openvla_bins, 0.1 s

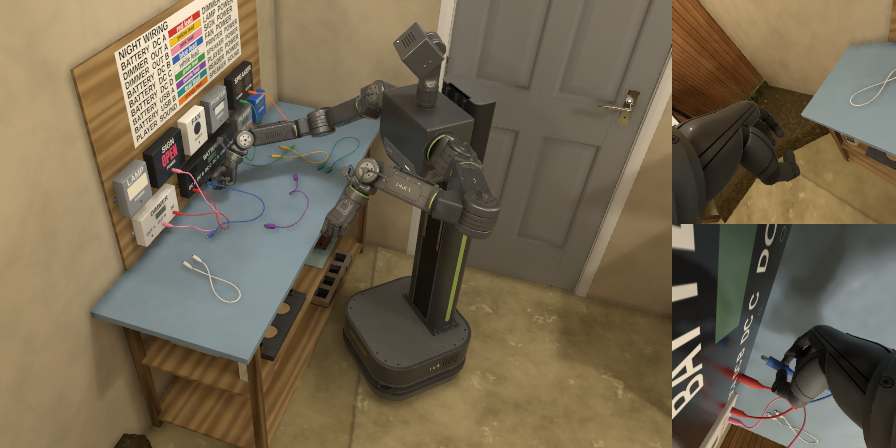R -443 -136 2155, -61 61 -50, 8 68 73, 0, tips 14 30 90, 16 47 91, 5 37 53, -9 35 47, -18 35 43. L -6 24 1629, -13 70 70, 70 -44 57, 12, tips 14 -22 91, 14 -57 91, 5 -36 62, -8 -34 56, -18 -33 50. Base. Camera 2120, 3 -77 -64

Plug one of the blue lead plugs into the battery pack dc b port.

125 127 129 128 128 128 0 128 128 128 128 128 128 128 128 128 128 128 128 128 128 128 128 128 128 128 128 128 37 128 128 128 128 128 128 128 128 128 128 128 128 128 128 128 128 128 128
